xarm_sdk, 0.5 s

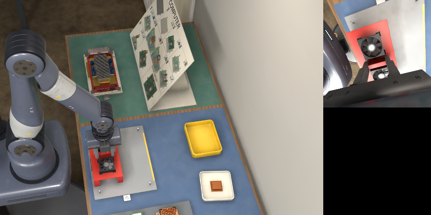R 296 -16 889, 0 0 -100, 100 0 0, 43. Base. Camera 236 -845 2269, 17 57 -80, 98 -21 6
arm.set_servo_cartesian([296.3, -16.5, 888.6, -180.0, 0.1, 89.8])
arm.set_gripper_position(331)
base.move(0.0, 0.0, 0.0)

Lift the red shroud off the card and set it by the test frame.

arm.set_servo_cartesian([296.5, -17.0, 888.3, -179.9, 0.1, 89.8])
arm.set_gripper_position(462)
